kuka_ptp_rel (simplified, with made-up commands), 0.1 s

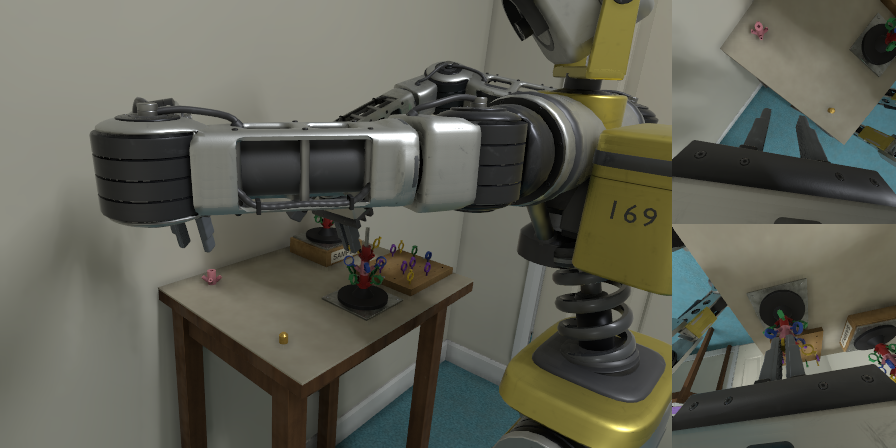R joints 102 -11 -113 79 103 -93 -9, 387 29 135, 3 -42 -90, 100 6 0, 7. L joints 87 66 -87 96 -80 73 -33, 484 297 173, 16 -30 -94, -88 -48 0, 36. Torso joints 421. Base. Camera -187 648 454, 67 -67 -31, -70 -72 5

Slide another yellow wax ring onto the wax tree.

R: PTP_REL {A1 -0.09, A2 0.19, A3 -0.11, A4 0.22, A5 -0.13, A6 0.14, A7 0.04}
R: GRIP(7.1)
